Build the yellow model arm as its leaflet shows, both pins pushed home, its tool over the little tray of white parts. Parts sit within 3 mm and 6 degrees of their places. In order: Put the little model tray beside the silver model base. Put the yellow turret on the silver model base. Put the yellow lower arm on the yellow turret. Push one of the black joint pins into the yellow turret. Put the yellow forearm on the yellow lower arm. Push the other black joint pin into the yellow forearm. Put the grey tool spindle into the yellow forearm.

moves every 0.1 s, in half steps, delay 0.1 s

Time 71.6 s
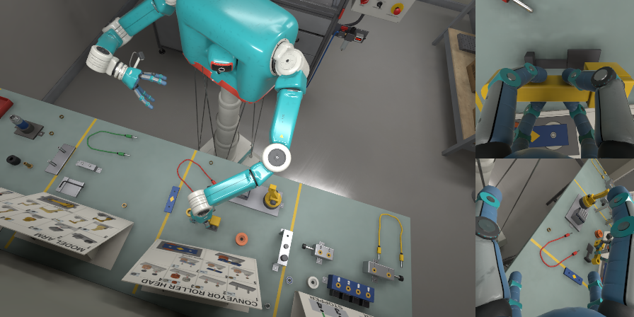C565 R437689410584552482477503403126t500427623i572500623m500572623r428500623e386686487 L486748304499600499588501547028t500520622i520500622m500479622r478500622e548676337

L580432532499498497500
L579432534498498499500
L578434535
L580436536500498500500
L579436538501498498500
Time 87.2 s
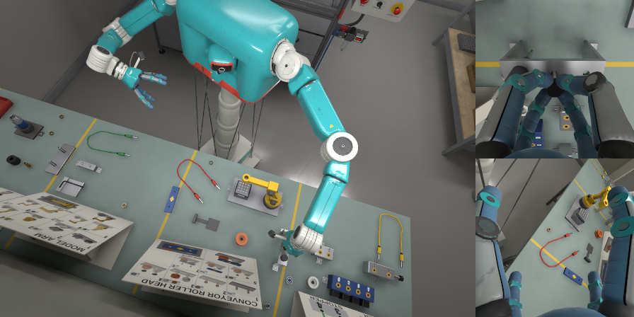C565 R437689410584552482477503403126t500427623i572500623m500572623r428500623e386686487 L566734275499600500453500588011t500511621i511500623m500487622r487500622e593658339

L517472507477502514500
L528478516470498520500
L536482524466494525500
L541486532464492528500
L537490540466488529500
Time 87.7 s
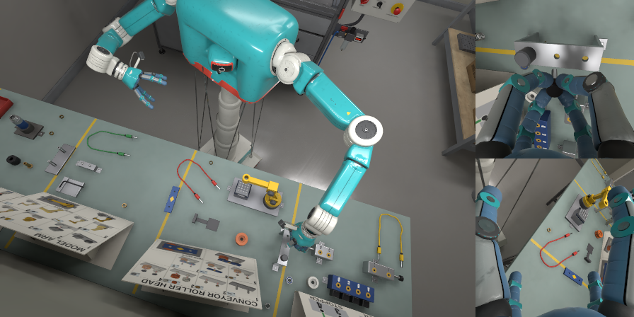C565 R437689410584552482477503403126t500427623i572500623m500572623r428500623e386686487 L571727278486596477451513586011t500511621i511500623m500487622r487500622e610647349

L534494547469484532500
L531498550473482534500
L527498544478484526500
L512498538484488522500
L505500535489492521500
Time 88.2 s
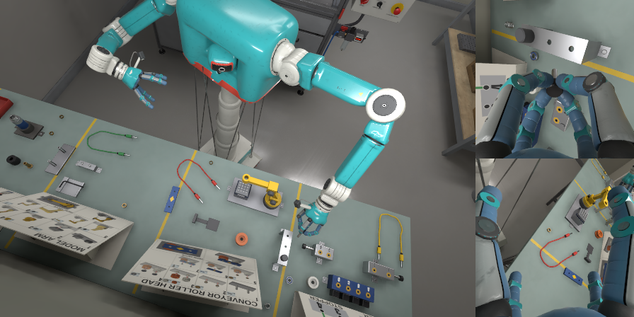C565 R437689411584552482477503403126t500427623i572500623m500572623r428500623e386686487 L580726289467580450434519573011t500511621i511500623m500487622r487500622e617628359

L508500534489492521500
L508500549486486527500
L509502571483478534500
L504502584483474541500
L497500590484474543500
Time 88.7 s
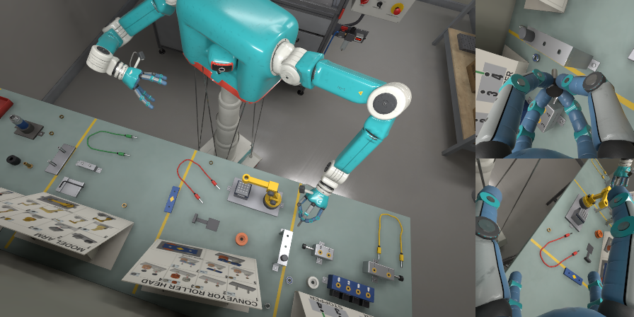C565 R437689410584552482477503403126t500427623i572500623m500572623r428500623e386686487 L582726302458564435421510561011t500511621i511500623m500487622r487500622e618625361

L486500594485474546500
L478500597485474546500e536566522
L469500598487474547500
L464498600489474547500
L453496595488476549500
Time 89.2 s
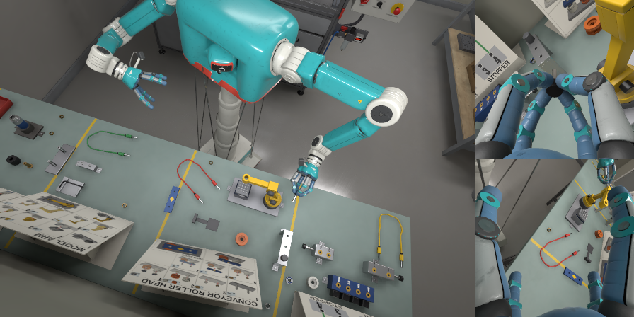C565 R437689410584552482477503403126t500427623i572500623m500572623r428500623e386686487 L578726327456535418410480539011t500511621i511500623m500487622r487500622e625638366

L447496588488478549500
L444496572490480550500
L446496551491482548500
L456496521493488538500
L473498493494494524500
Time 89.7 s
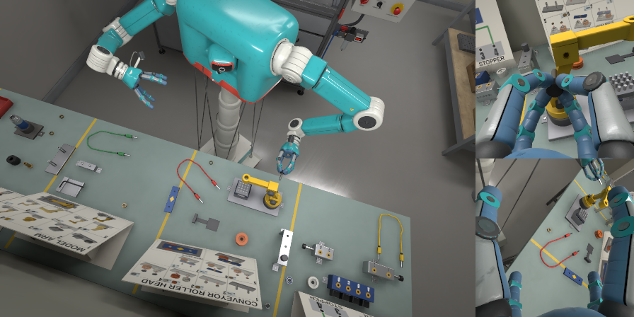C565 R437689411584552482477503403126t500427623i572500623m500572623r428500623e386686487 L564725348465508407421443525011t500511621i511500623m500487622r487500622e632669382

L487498486497498512500
L497498492500500504500
hold
L500498500
hold
